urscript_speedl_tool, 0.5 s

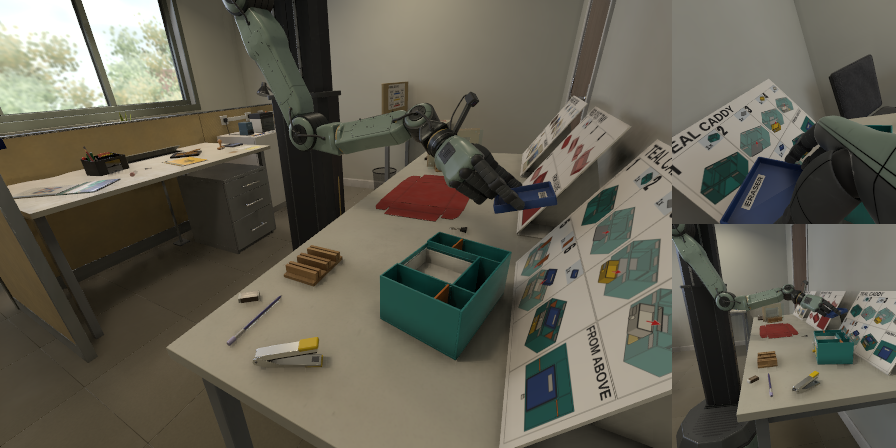R 317 202 537, 73 56 -40, -46 -3 -89, 66, tips 19 -3 150, 20 111 151, 8 54 76, -13 52 67. Base. Camera 1154, -3 41 91, 100 7 0

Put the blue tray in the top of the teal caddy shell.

speedl(in_tool([-0.062, 0.200, -0.105, -0.28, -0.31, 0.21]), a=5)
rq_move(142)
set_thumb([0.000, 0.000, 0.000])
set_index([0.000, 0.000, 0.000])
set_middle([0.000, 0.000, 0.000])
set_ring([0.000, 0.000, 0.000])
set_base([0.000, 0.000, 0.000])
